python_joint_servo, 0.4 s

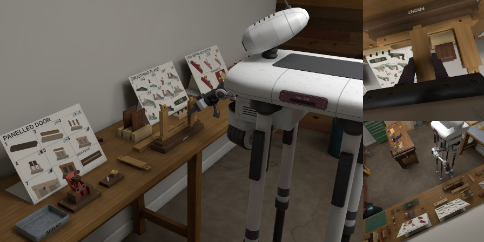R joints 111 95 -89 123 -99 39 -162, 673 -313 175, 77 0 -64, 1 100 0, 35. Torso joints 664. Base. Camera -300 1233 931, 51 -76 -41, -83 -56 0
arm.servo_j([1.944, 1.665, -1.556, 2.138, -1.727, 0.680, -2.821])
arm.gripper.move(0.035)
torso.move(0.664)
base.move(0.000, 0.000, 0.000)

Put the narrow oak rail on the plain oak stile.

arm.servo_j([1.900, 1.664, -1.562, 2.106, -1.743, 0.681, -2.801])
arm.gripper.move(0.000)
